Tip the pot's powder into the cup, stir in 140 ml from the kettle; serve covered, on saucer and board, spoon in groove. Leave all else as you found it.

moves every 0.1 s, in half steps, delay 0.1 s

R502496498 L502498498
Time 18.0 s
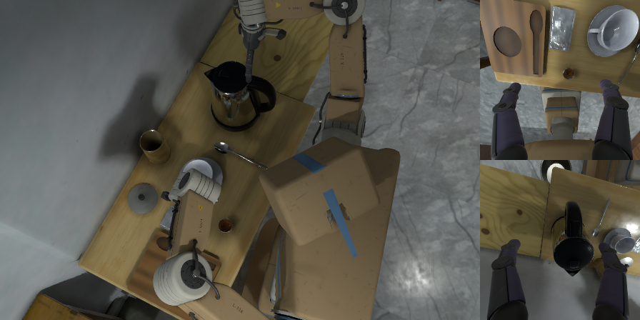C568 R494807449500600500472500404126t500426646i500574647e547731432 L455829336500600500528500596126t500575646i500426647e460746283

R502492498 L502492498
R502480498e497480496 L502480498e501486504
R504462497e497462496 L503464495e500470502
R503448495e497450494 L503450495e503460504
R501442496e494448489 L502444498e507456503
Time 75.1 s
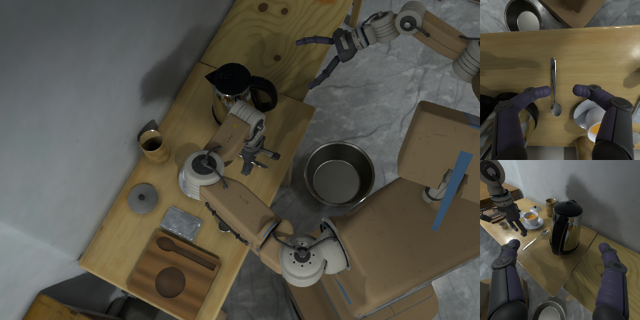C568 R531812445411542483481500598126t500426646i500574647e636782422 L492859390501600502456502410030t500526630i500479631e468768345

L511524516t500494498i500506497
Lt500500499i500502499
Lt500497499i500506498
Lt500500502i500496502
Li500496502
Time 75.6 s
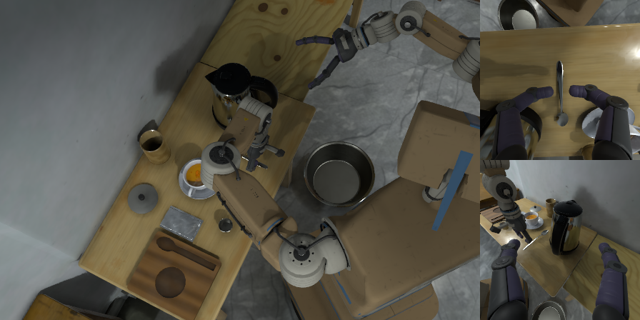C568 R531812445411542483481500598126t500426646i500574647e637782422 L494866394500600500455500410021t500521629i500483629e474772350

Lt500501501
hold
hold
L502512498
L500528498
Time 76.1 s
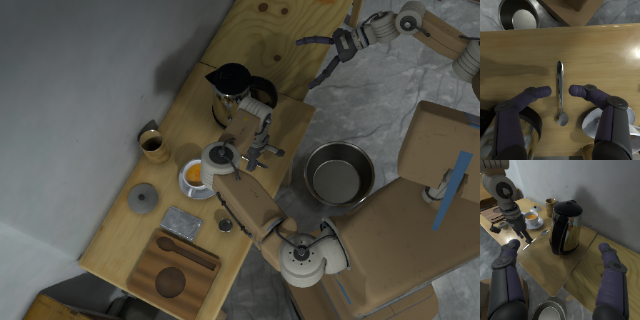C568 R531812445411542483481500598126t500426646i500574647e637782422 L494866394500600500455500410025t500521630i500480631e474772350

L499540496e516520507
L499544496
L500536498
L501528496
L502518498
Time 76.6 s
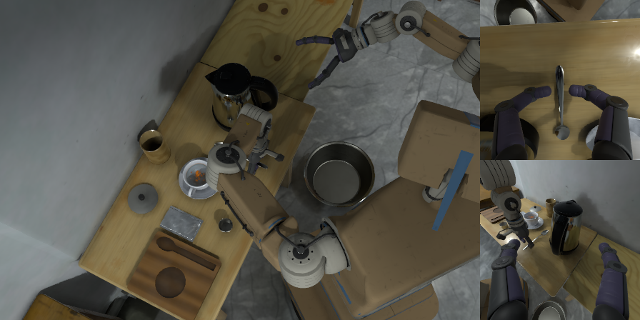C568 R531812445411542483481500598126t500426646i500574647e636782422 L494877394500600500455499410025t500521630i500480631e478778351

L502514498
L502508498500500498500
hold
hold
hold
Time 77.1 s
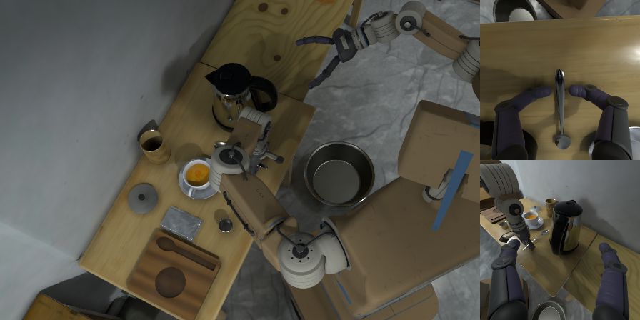C568 R531812445411542483481500598126t500426646i500574647e636782422 L494880394501600499456500410025t500521630i500480631e479780351

hold
hold
L499498496
hold
hold
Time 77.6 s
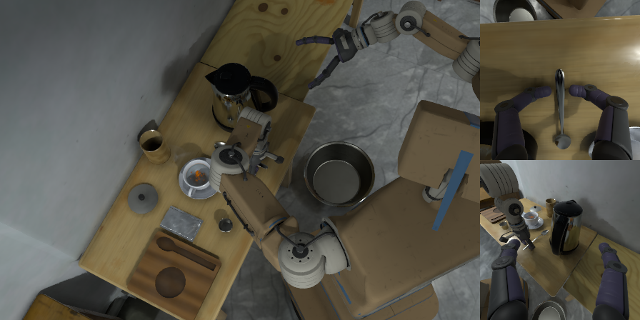C568 R531812445411542483481500598126t500426646i500574647e636782422 L494880394500600499456500410025t500521630i500480631e479780351

hold
Lt500494500i500505500
hold
Lt500495500i500505500
Lt500497500i500505500
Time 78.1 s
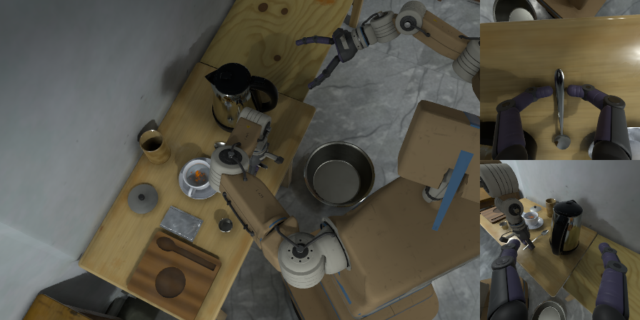C568 R531812445411542483481500598126t500426646i500574647e636782422 L493880394500600499456500410018t500517630i500483631e479780351

Lt500498500i500505500
Lt500498500i500505500
Lt500497500i500505500
Lt500496500i500502500
Lt500500499i500502498
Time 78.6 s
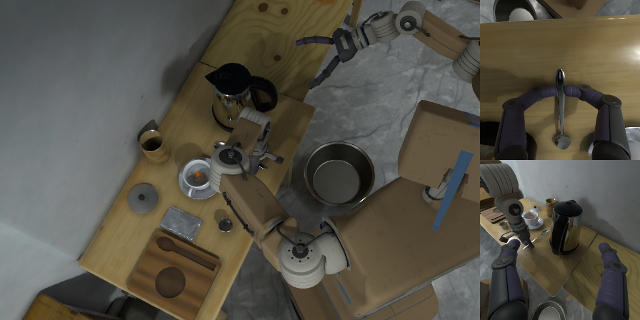C568 R531812445411542483481500598126t500426646i500574647e636782422 L493880394500600499456500410008t500513630i500489631e479780351

Lt500500498i500504497
L500492498t500498498i500505497
L499480496i500504499
L501472496i500502500
L501470496
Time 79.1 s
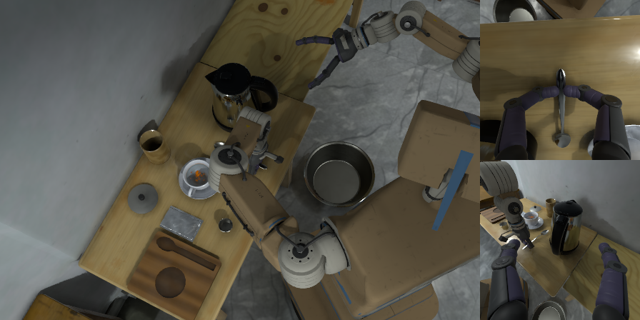C568 R531812445411542483481500598126t500426646i500574647e636782422 L493878394500600500456500410005t500512629i500491630e477778351

L501472496i500502499
L500470498i500503499
L500470498500500502500
L502470498
L502476498
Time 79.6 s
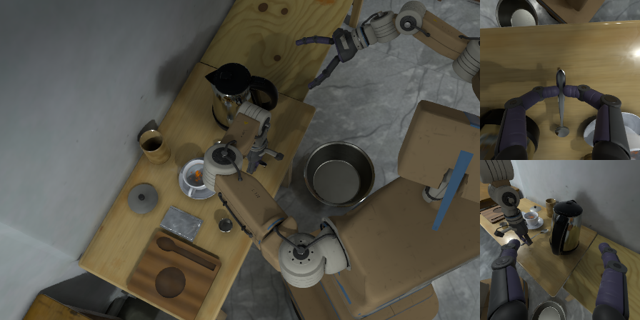C568 R531812445411542483481500598126t500426646i500574647e636782422 L493871393500600500455500410004t500512629i500491630e475774350

hold
hold
hold
hold
L499472494501494496500
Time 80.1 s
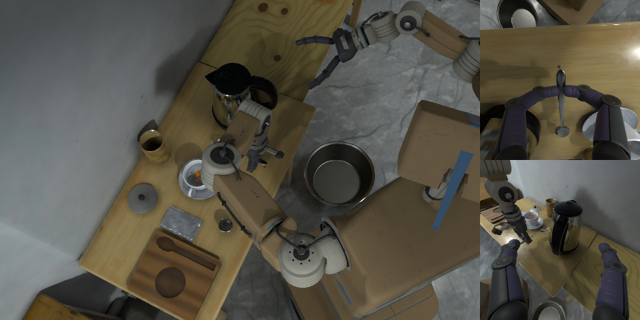C568 R531812445411542483481500598126t500426646i500574647e636782422 L493869393500600500456500410004t500512629i500492630e475773350

L496446491502490489500
L493424487504486487500
L491416485503484483500e462446471
L483412487502480479500e461444465
L477418488501476475500e463460454
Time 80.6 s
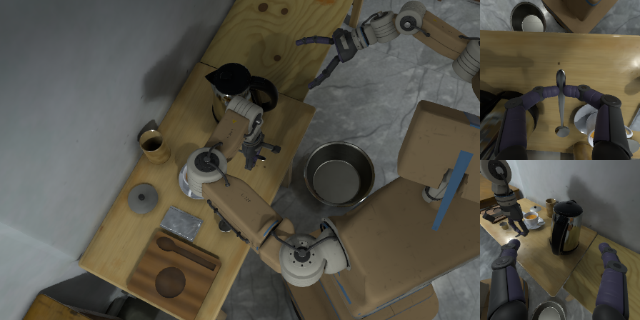C568 R531812445411542483481500598126t500426646i500574647e637782422 L492852391510599503466506406004t500512629i500492630e464762342

L472428491503472473500e462474452
L469438496505472473500
L465448497505472473500
L465452497503472473500
L465458499503472473500
